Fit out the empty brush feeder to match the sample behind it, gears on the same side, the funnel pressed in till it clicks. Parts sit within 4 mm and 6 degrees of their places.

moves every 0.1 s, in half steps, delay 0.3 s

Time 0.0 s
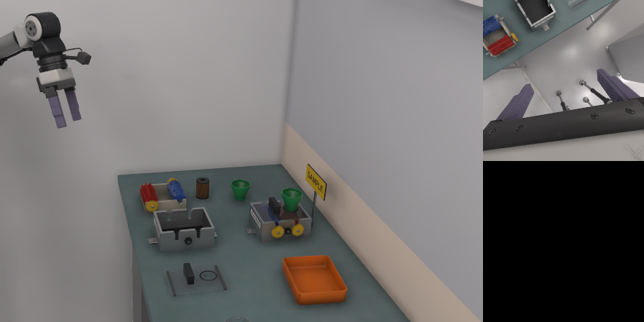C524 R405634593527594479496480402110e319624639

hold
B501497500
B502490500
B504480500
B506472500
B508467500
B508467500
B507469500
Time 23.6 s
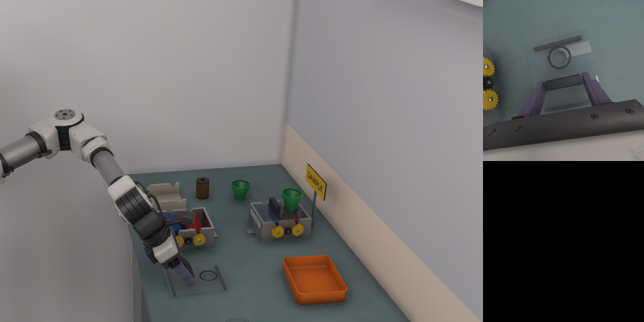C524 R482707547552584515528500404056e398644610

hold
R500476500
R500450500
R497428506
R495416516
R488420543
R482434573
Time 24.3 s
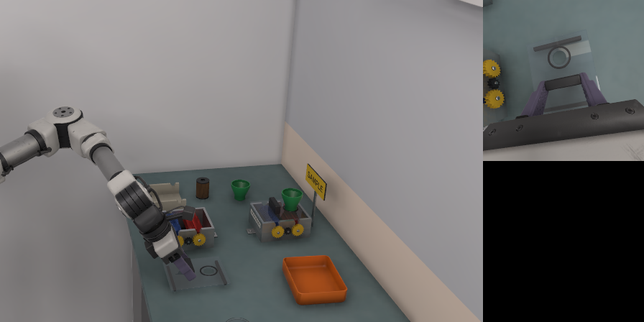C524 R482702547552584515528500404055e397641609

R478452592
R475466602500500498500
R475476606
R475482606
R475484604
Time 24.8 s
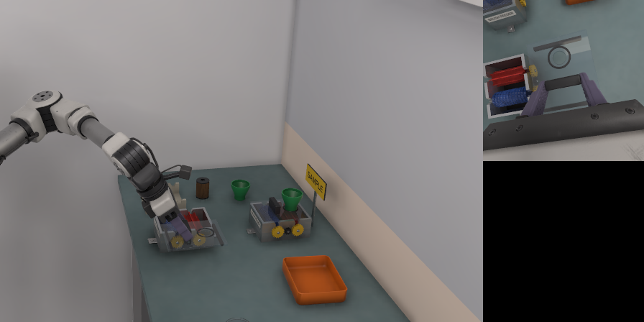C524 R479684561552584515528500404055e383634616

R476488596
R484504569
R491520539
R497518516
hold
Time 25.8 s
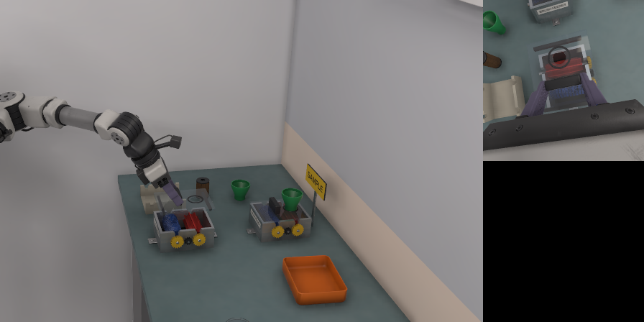C524 R471682594552584515528500404055e359639624

R498532500
R498522500
R500512500
hold
hold
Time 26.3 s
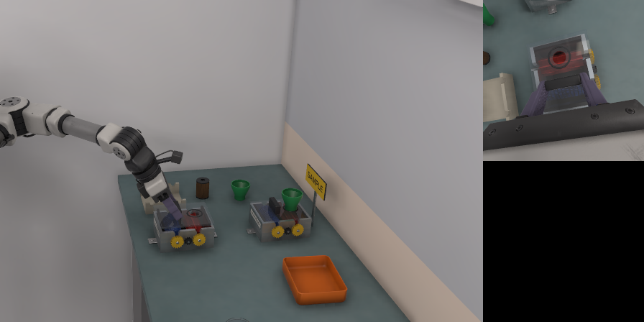C524 R471692594550585515528501404055e360643625

hold
R500500500500500500516
hold
hold
hold
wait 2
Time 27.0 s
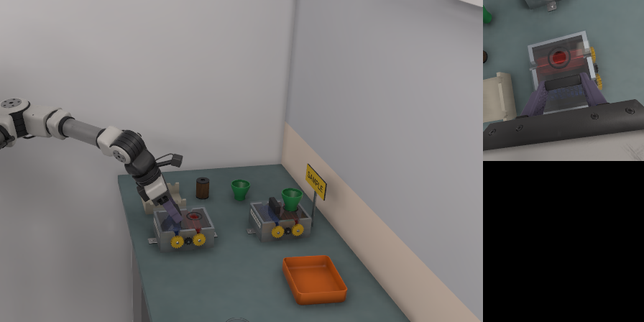C524 R470694594550585515528501404055e360644625

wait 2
R488482497
R478460494500500500507
R476444502500498500500
R483440515500496500500
R512460545500490498500
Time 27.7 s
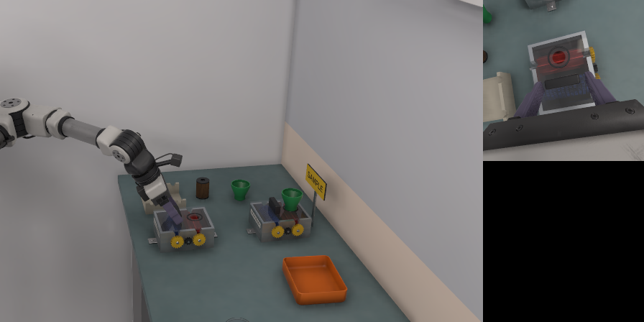C524 R470692594550585515528501404071e359643625

R544484574502486496500
R561502587503486494500
R564506592501484494500
R564506592503484494500
R565506590503484494500
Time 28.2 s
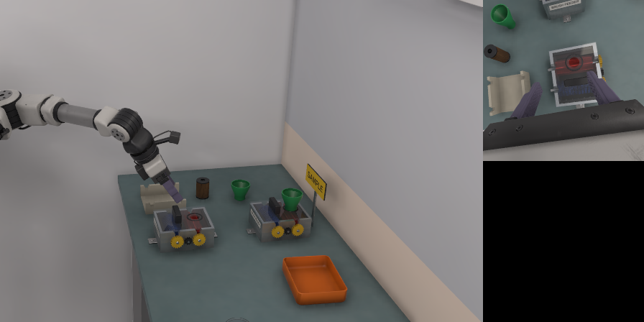C524 R470681602550584519534501406078e357639624

R565510590503484494500
R564512592503486494500
R562514592503486494500
R563520588503484494500
R560530577502486496500
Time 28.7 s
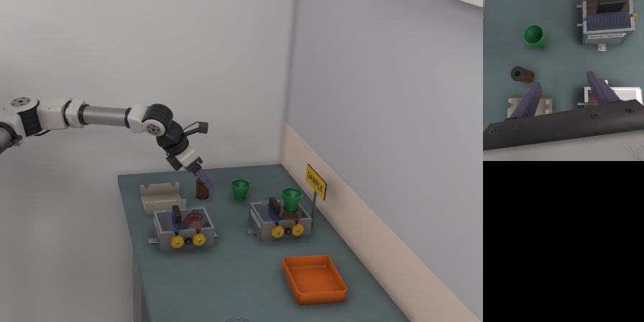C524 R488683627551582527547500412078e369642623

R555538565502492496500
R542538546502496498500
R530534529
R515520511502498498500
hold
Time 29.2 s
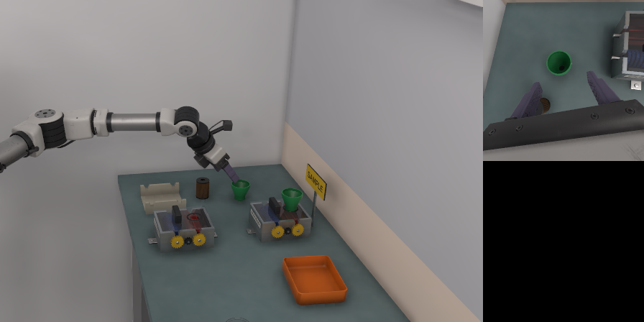C524 R504689648550580534557499418078e385649618

R500500500
hold
R502502502
R509512509
R519524516
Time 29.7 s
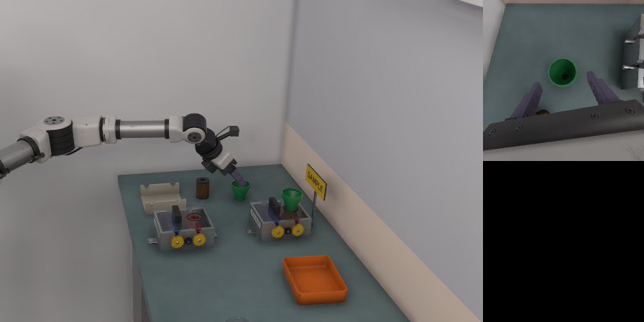C524 R508694652550579536558500419078e389652616

R523530516
R521530514
R517526511
R513522509
R508514505
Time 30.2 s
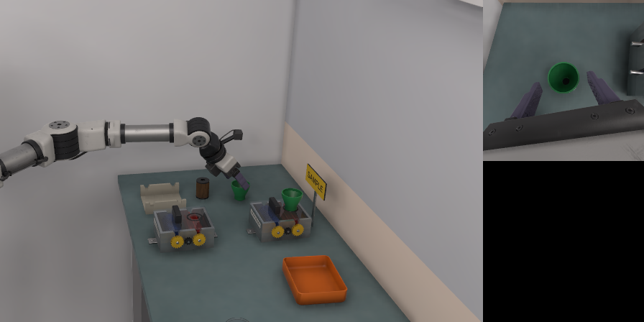C524 R511698655550579536558500419078e393654614

hold
hold
R500500500500500500464
hold
R500500500
hold
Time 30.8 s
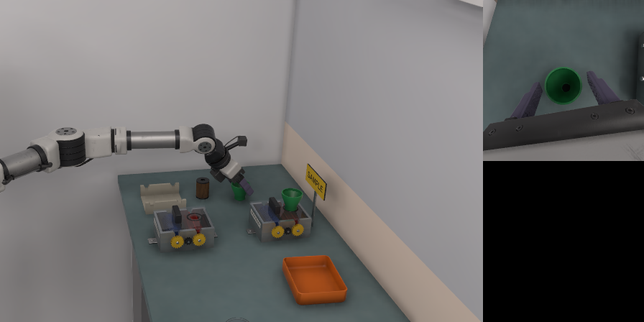C524 R514702657550579536558500419078e397657612

hold
hold
hold
hold
hold
hold
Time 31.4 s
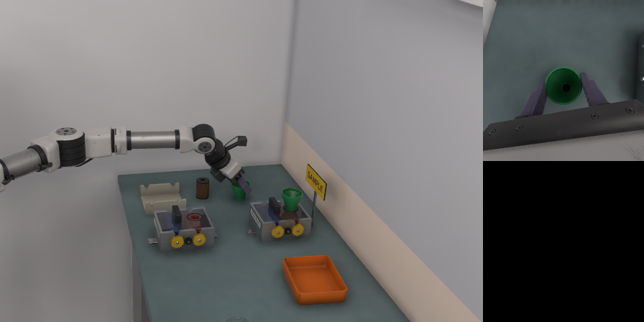C524 R514702657550579536558500419056e397657612

R500478500
R500454500
R495432492
R488422479500502500500
R475426458500504500500
R465440437500506500500
R456458422500508500500
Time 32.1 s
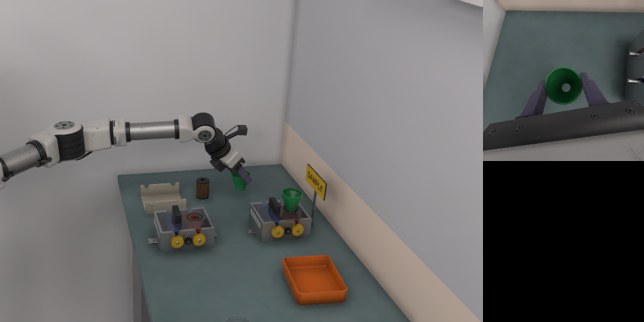C524 R513692655550579536558500419056e397653612

R451472414498510502500
R447480409498510502500
R447484409500508502500
R448488407500508500500
R448490407498510500500
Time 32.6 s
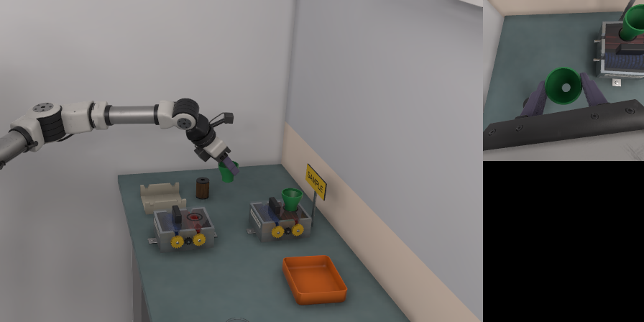C524 R502679637553579532552500415056e383643618

R448492407498510500500
R447490409500508502500
R449492411500508502500
R455496418500508500500
R469510443498506500500
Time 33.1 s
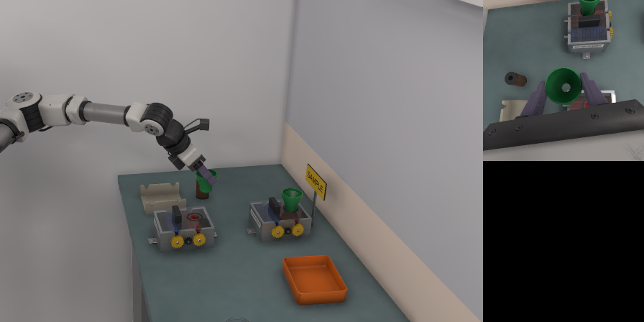C524 R488676612555578528545500411056e370638622

R483522468
R493520487
R498508496
hold
hold
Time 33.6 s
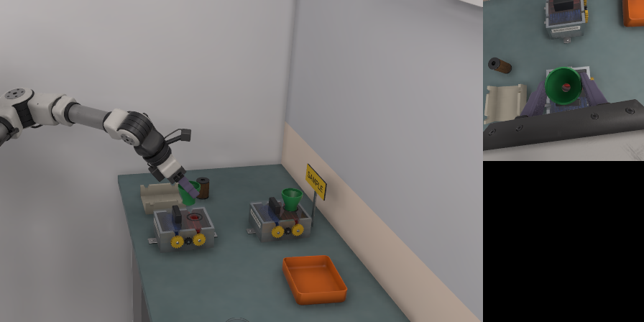C524 R479677597556579525541500409056e365636622

R512514505
R523530510
R521536508498502500500
R514536505
R506530503
R502526500
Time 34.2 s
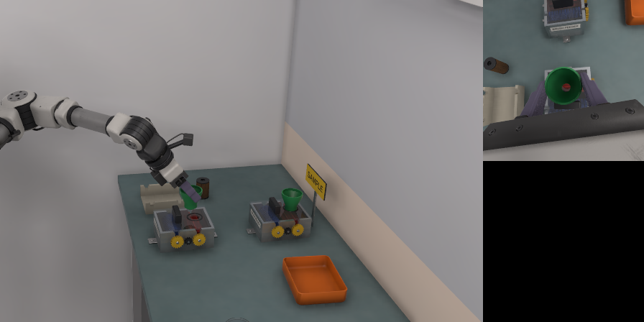C524 R481681597556579525541500409056e367638622

R500524500
R500520500
R500528502
R500534502
R500536502
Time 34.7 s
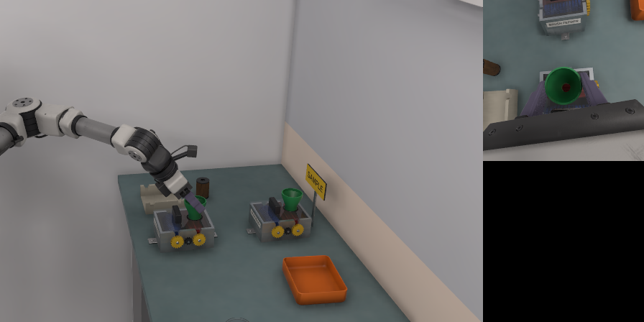C524 R483688598557579524540499408056e368642623

hold
hold
R500522500
R500512500
R500500500
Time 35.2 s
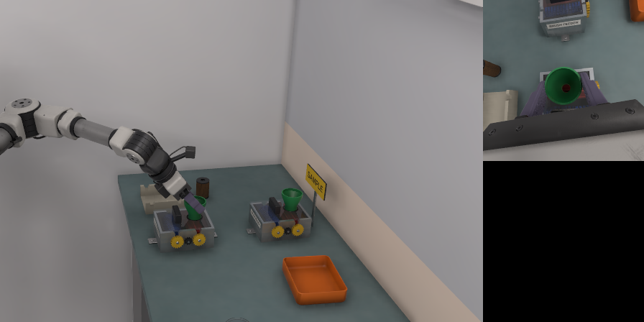C524 R483688598559577525540499408056e368643623

R500490500
R500488500
hold
hold
hold
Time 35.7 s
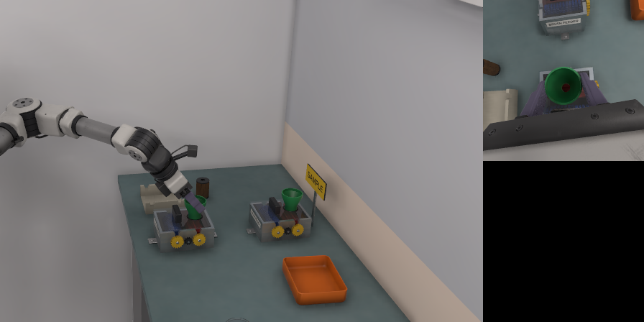C524 R483688598556579524540499408056e368642623

R500504500
R500510500500500502529
R500508500
hold
hold
hold
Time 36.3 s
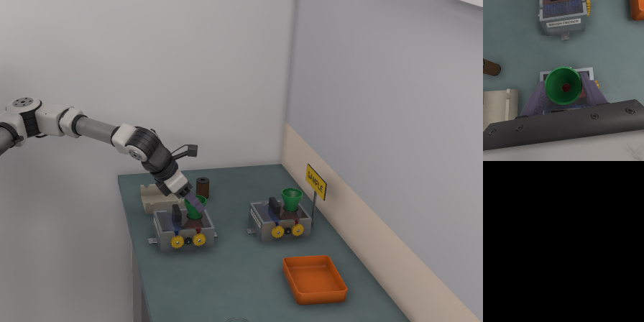C524 R483688598556579524540499408056e369642623

hold
hold
hold
R498498500
R490486495
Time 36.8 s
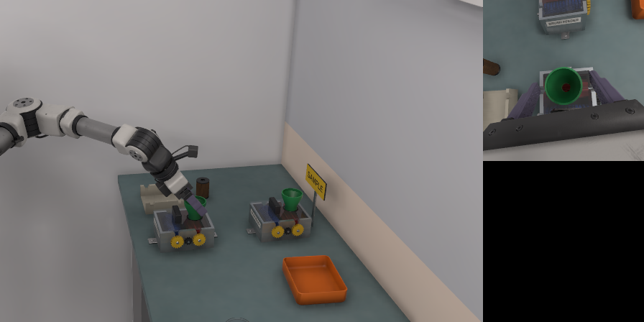C524 R483688598556580524540499408085e369642623

R481472492
R473456490
R471444489
R477434488
R483432492
R486444495
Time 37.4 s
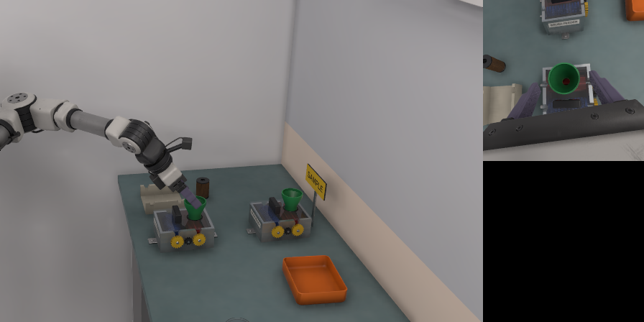C524 R479681596556579524540499409085e366639623

R490462495
R496480498
hold
hold
hold
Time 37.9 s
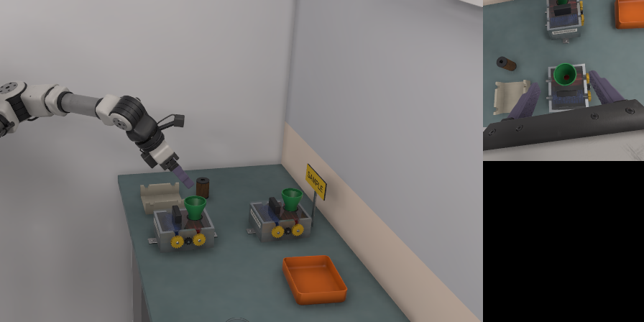C524 R475667594556580524540499409085e362632622

hold
hold
hold
hold
hold
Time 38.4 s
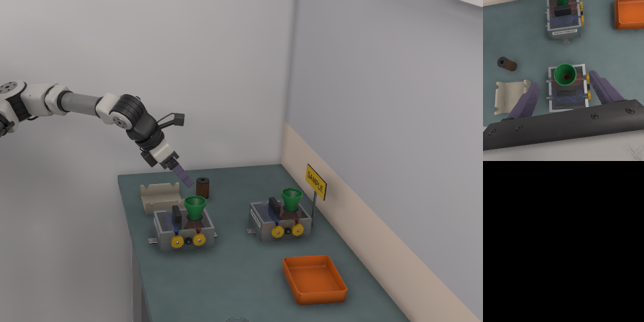C524 R475666594556580524540499409085e362631622

hold
hold
hold
hold
hold
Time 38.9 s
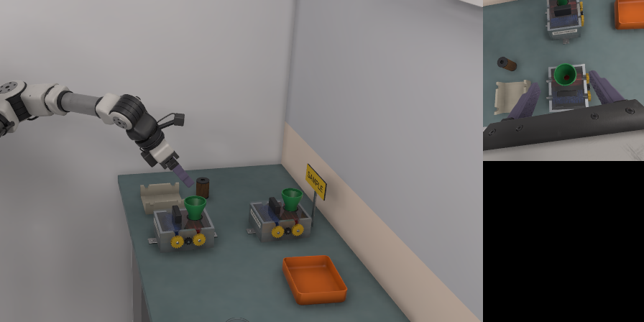C524 R475667594556580524540499409085e362631622

done
